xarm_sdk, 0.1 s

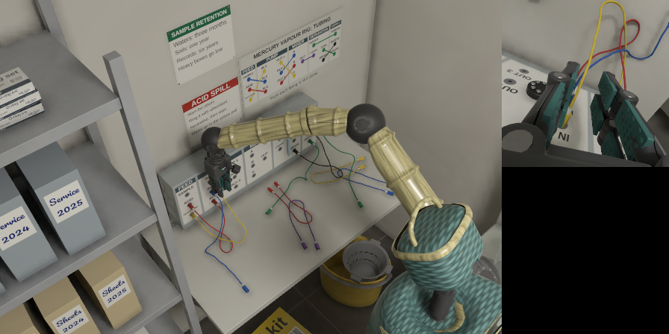R 884 4 205, 3 0 -100, -8 100 -1, 26. Base. Camera -166 687 1539, 56 -44 -71, -67 -74 -7
arm.set_servo_cartesian([884.2, 4.1, 204.8, -179.7, 1.6, -175.4])
arm.set_gripper_position(201)
base.move(0.0, 0.0, 0.0)

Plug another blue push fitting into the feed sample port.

arm.set_servo_cartesian([867.9, 6.4, 195.9, -180.1, 1.2, -165.6])
base.move(0.1, 0.0, 0.0)
